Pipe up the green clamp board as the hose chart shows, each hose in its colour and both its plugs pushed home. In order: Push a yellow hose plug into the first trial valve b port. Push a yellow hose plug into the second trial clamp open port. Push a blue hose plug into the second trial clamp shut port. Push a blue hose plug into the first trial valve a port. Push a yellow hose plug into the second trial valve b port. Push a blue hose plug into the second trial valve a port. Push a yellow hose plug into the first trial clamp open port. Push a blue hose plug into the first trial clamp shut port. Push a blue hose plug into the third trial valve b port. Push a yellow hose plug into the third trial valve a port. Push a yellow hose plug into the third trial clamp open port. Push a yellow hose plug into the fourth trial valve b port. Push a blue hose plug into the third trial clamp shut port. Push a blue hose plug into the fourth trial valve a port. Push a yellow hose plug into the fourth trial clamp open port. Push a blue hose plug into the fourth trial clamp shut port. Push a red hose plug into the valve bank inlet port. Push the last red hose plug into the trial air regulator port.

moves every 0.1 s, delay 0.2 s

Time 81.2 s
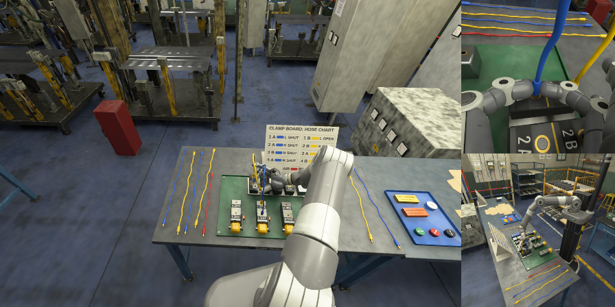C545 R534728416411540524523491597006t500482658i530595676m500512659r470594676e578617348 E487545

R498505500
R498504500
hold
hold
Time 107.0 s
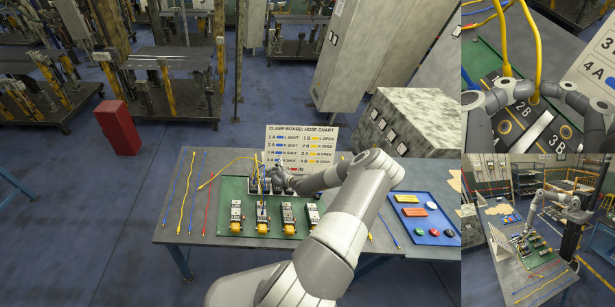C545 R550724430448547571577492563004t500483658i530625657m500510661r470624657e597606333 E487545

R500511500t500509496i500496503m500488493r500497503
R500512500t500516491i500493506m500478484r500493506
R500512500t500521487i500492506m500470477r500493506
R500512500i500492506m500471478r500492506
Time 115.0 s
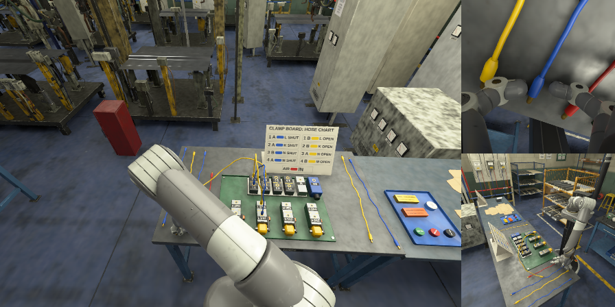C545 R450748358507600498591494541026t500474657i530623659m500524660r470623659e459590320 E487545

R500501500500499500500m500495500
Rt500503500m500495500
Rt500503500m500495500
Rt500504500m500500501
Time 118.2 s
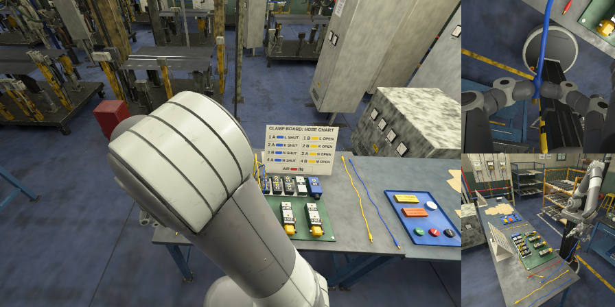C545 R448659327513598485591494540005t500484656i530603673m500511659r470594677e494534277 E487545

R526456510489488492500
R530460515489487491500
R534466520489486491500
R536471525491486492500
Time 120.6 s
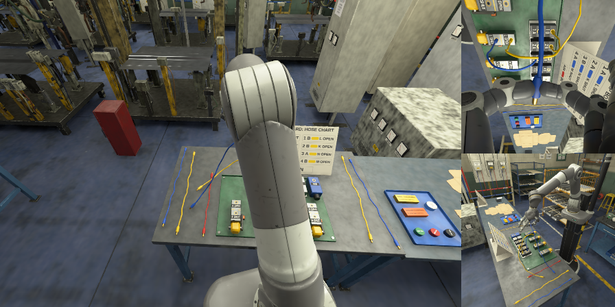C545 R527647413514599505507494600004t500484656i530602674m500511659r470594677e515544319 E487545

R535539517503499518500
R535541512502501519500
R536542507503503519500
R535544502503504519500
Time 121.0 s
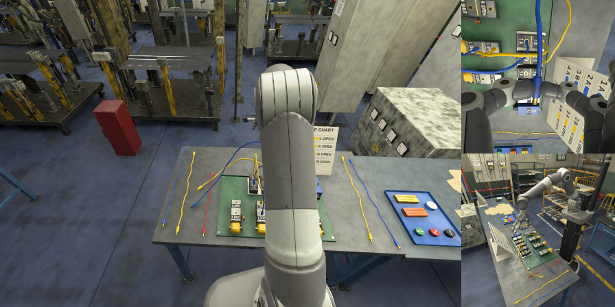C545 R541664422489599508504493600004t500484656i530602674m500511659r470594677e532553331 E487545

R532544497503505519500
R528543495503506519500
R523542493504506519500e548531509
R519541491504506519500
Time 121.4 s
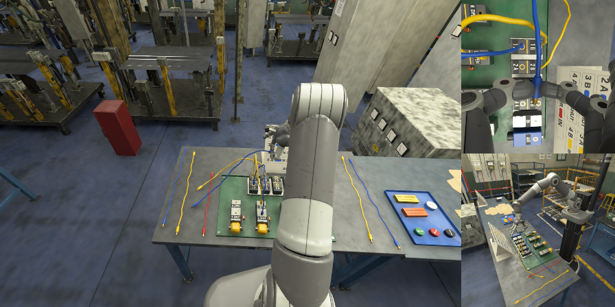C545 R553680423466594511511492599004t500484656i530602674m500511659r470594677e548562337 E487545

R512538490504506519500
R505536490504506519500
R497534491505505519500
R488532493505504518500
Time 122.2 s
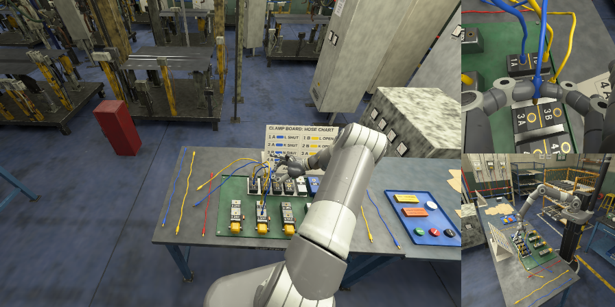C545 R554712416424558528529492595004t500484656i530602674m500511659r470594677e585597340 E487545

R482521500502501506500
R489517501501501503500
R495509501
hold
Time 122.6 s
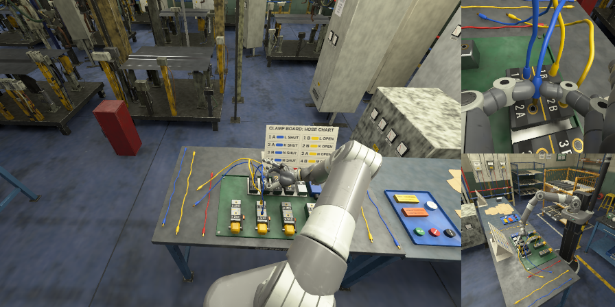C545 R545722417417547531531492595004t500484656i530602674m500511659r470594677e588609341 E487545

Ri500499500m500473480
hold
Ri500498501
Ri500497501
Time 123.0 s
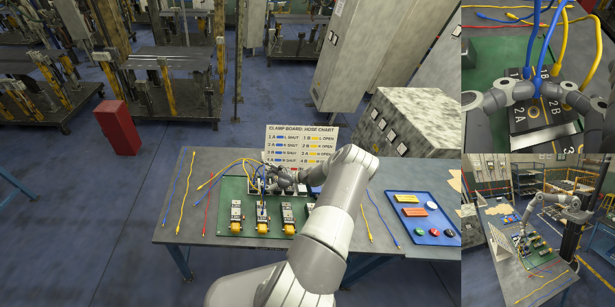C545 R544724417417546531531492595004t500484656i530601674m500511659r470594677e588610341 E487545

hold
hold
Ri500496501
hold
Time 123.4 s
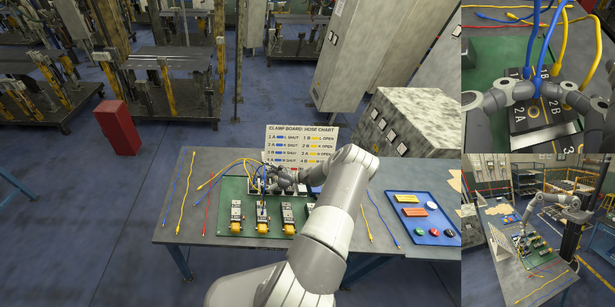C545 R544724417417547531531492595004t500484656i530597675m500511659r470594677e588610341 E487545

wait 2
R504506498t500515491m500474481
R508511496t500513492m500476483
R506510497t500512493m500478485
R501507500t500511494m500479486
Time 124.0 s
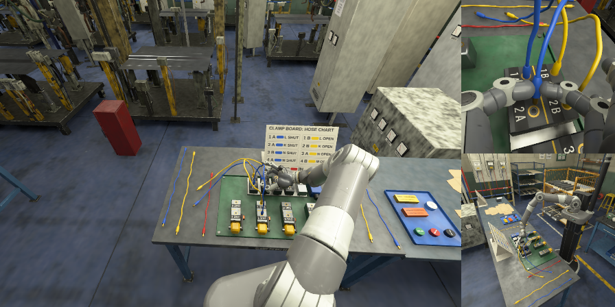C545 R546726416417547531531492595004t500484656i530594676m500511659r470594677e589612341 E487545

R498506501m500480487
R498504501
R499503500t500510495m500481488
hold
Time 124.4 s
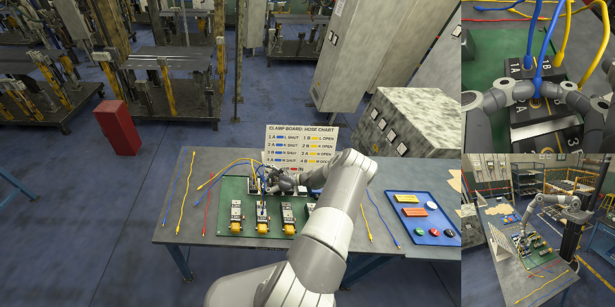C545 R546728416417546531531492595005t500483656i530594676m500511659r470594677e589614341 E487545

hold
Rm500482488
hold
Rt500509495
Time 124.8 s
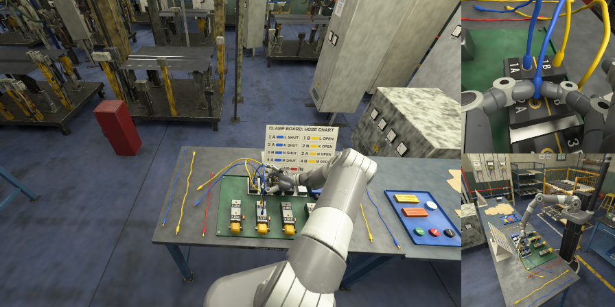C545 R546728417417547531531492595005t500483656i530594676m500511659r470594677e589614341 E487545

hold
hold
hold
hold
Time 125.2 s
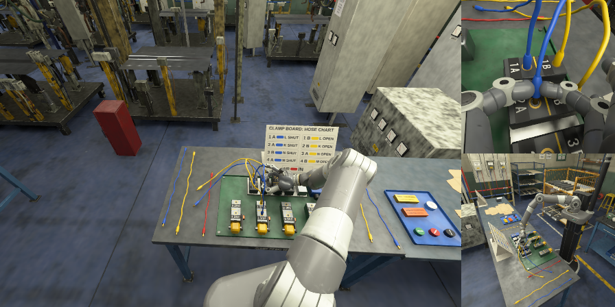C545 R546728417417547531531492595005t500483656i530594676m500511659r470594677e589614341 E487545

hold
R503502499
R507500497
R509501497
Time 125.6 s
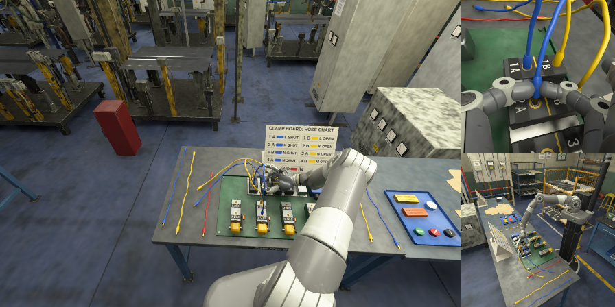C545 R546728417417547531531492595005t500483656i530594676m500511659r470594677e589614341 E487545

R511502497
R512502496
R511503496
R507504498
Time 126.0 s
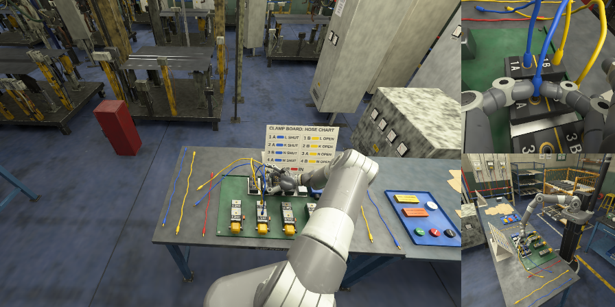C545 R549728416417546531531492595006t500482658i530594676m500511659r470594677e590615340 E487545

hold
R499504500
R497505501
R496505501
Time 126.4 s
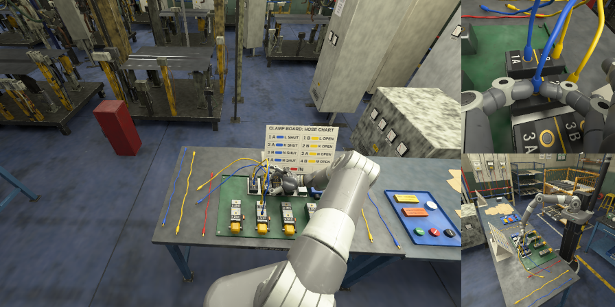C545 R551729415417546531531492595006t500482658i530594676m500511659r470594677e591616340 E487545

hold
R497503501
hold
R498503500
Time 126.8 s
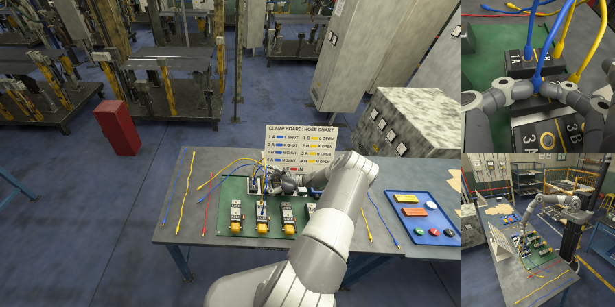C545 R550729416417547531531491595006t500482658i530594676m500511659r470595676e590616340 E487545

hold
hold
hold
hold
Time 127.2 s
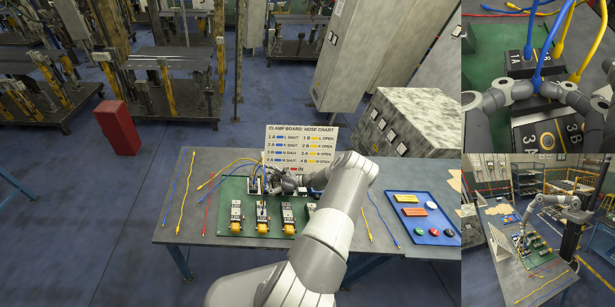C545 R550729416417547532531491595006t500482658i530594676m500511659r470595676e590616340 E487545

R498502501t500509495m500487492
R498501501t500503499m500495498r500499500
R498499501t500499500m500501500r500500501
R497496501t500498500m500502500r500501500
R495490501t500496500m500504500r500499500
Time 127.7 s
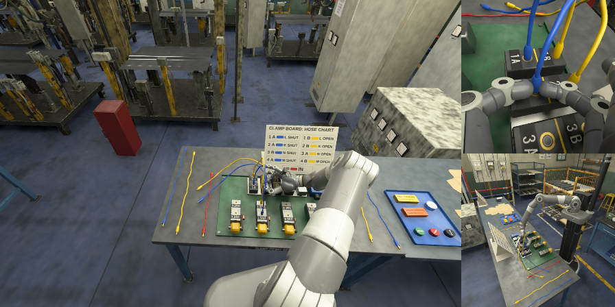C545 R550729415417547531531492595006t500482658i530594676m500511660r470595676e590616340 E487545

R495486501t500495500m500505500r500499500
R497490500t500492500i500514493m500510500r500514492
Rt500496500i500517491m500508500r500517491
R500500500t500499500i500521488r500520488
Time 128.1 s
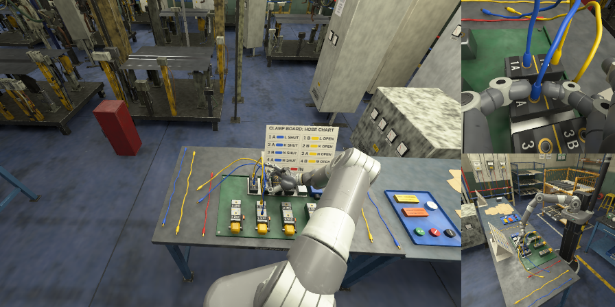C545 R549725416417547531531492595015t500477658i530594676m500516660r470595676e590611340 E487545

Ri500515490r500516489
Ri500512491r500512490
R500500500i500508493r500507493
Rr500504496
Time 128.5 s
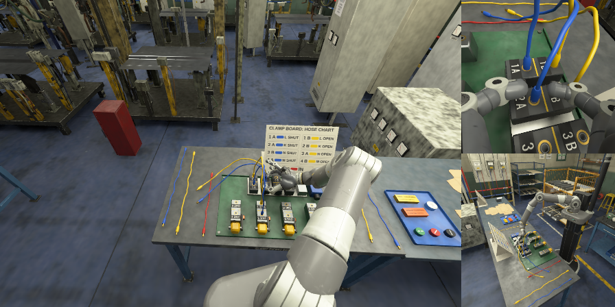C545 R548725416417547531531492595025t500475657i530617663m500523660r470619662e590611340 E487545

Ri500503497
Rr500505496
Rt500501500m500499500r500505496
R500500501t500505500i500501500m500496500
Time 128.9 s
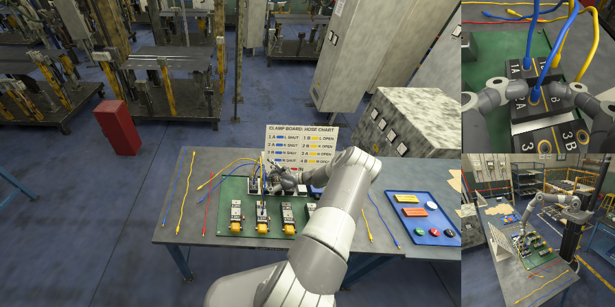C545 R549725416417547531531492595024t500475658i530624657m500523660r470620661e590611340 E487545

R501500502
R501500502m500496500
Rt500503500m500496500
Rt500503500m500496500
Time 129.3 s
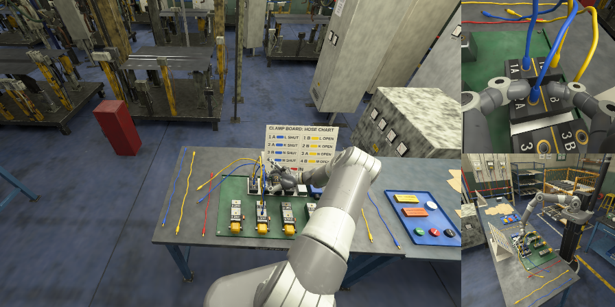C545 R549725416417547531531492595017t500479658i530626656m500520660r470623658e589612340 E487545

Rt500503500m500496500
Rt500498500m500496500
Rm500496501
R500501500m500496501
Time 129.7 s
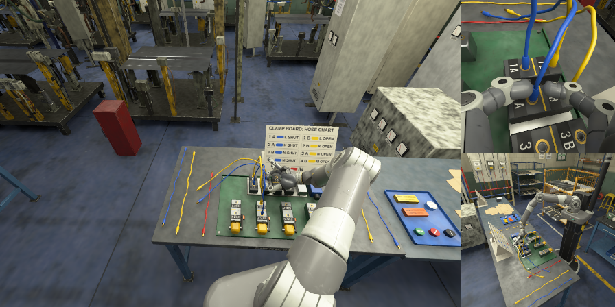C545 R549725416417547531531492595010t500481658i530625657m500515660r470623658e589612340 E487545

R500504499m500495500
R500506499m500494500
R500506499t500505499i500499501m500495497r500501499
R499507499t500512494i500496503m500485489r500498502
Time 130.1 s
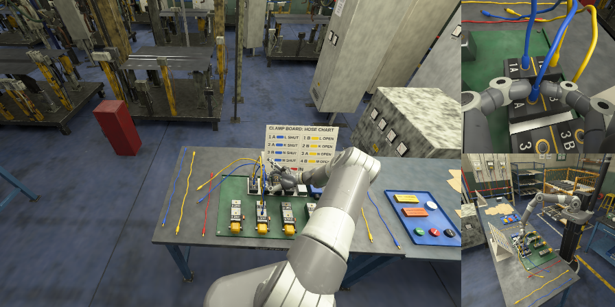C545 R549726416417547531531492595009t500479658i530625657m500511661r470623658e590613340 E487545

R499508499t500519490i500493506m500475481r500494505
R499508500t500519489i500492506m500472479r500491507
R499508500t500519489i500492506r500491507
Rt500519489i500492506r500494504
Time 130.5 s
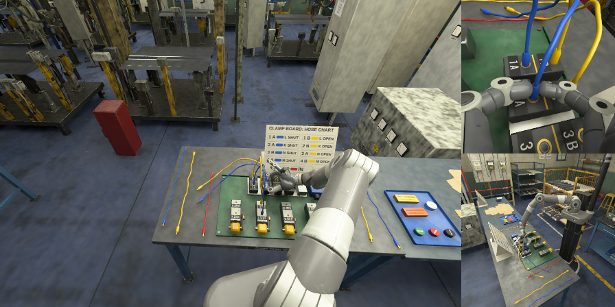C545 R549727417417546531531492595006t500481657i530621660m500510659r470620661e590615341 E487545

Ri500492505r500497502
Ri500492505
Rt500519489i500492505
Ri500492505r500504498
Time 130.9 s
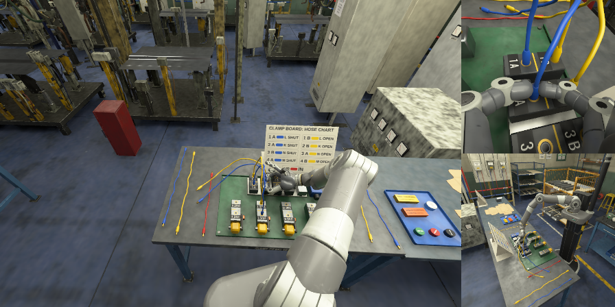C545 R549728417417547531531492595005t500481657i530609668m500510659r470606672e589615341 E487545

R500503500t500516491i500498501m500477484r500505496
R500502500t500506497i500510493m500492494r500509493
R500500500t500496501i500519487m500508500r500514489
R500499500t500494501i500518487m500513501r500513490
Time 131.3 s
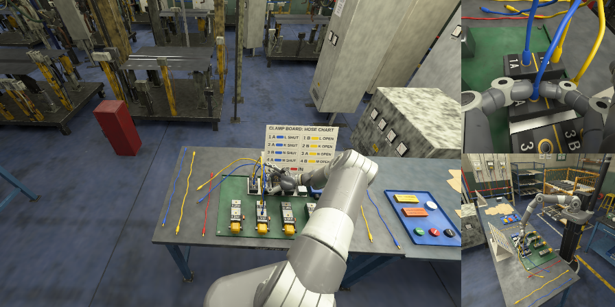C545 R549728416417547531531492595005t500481657i530603672m500510659r470609670e590615341 E487545

R500495500t500493502i500512491m500513502r500510492
R500491499t500494501i500506495m500508501
R500493499t500498500m500502500
hold
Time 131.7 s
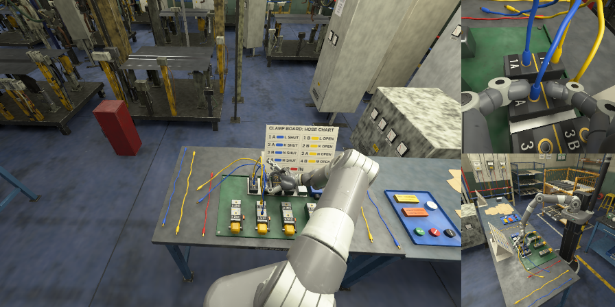C545 R549727416417547531531492595023t500476658i530624658m500522660r470623658e590613340 E487545

Rm500499500
R500500500
Rt500503500m500499500
R500499500t500505500m500495500
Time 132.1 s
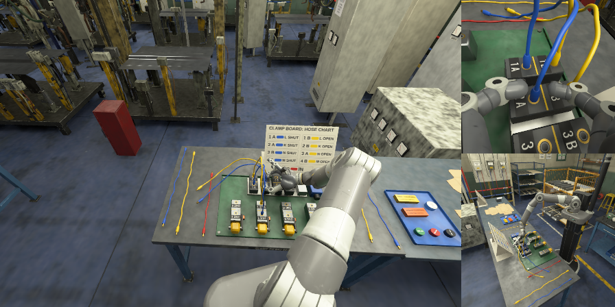C545 R549726416417547531531492595025t500475658i530625657m500523660r470624657e590612340 E487545

R500499501
Rt500504500m500495500
Rt500503500m500495500
R499500500t500503500m500495500
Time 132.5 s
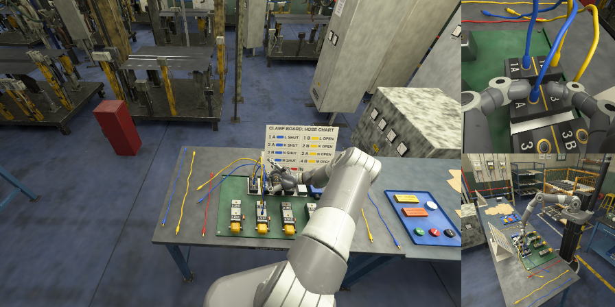C545 R549725416417547531531492595017t500479658i530625657m500519660r470624657e590612340 E487545

Rt500503500m500495500
Rt500504500m500495500
Rt500504500m500495500
R500502500t500504500m500495500
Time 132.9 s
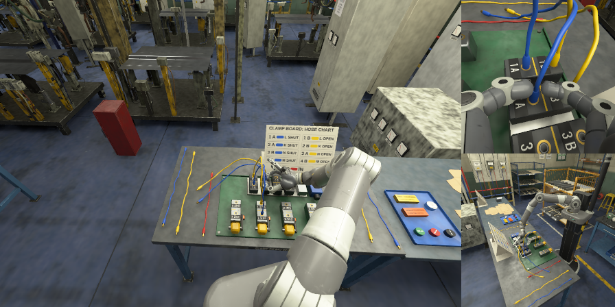C545 R549725416417547531531492595007t500482658i530625657m500512660r470624657e590612340 E487545

R500504500t500499500m500495500
R499505500m500494500
R499505500t500506497i500498502m500492495r500499501
R499507500t500514492i500494505m500482487r500495504
